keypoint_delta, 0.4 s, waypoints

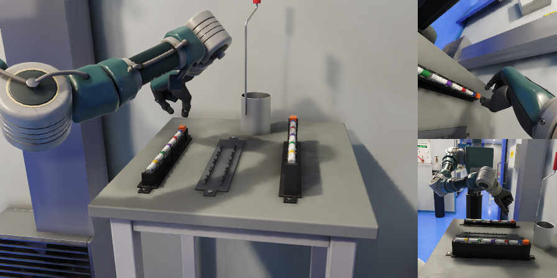R -75 250 906, 16 87 47, -89 -8 44, 9, tips 15 30 124, 15 65 125, 7 43 74, -9 40 66, -22 39 60. Base. Camera 1214, -1 33 94, 100 3 0

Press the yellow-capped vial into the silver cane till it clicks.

R473500440515502485537497497t500500500i500499500m500500500l500500500 B500500500
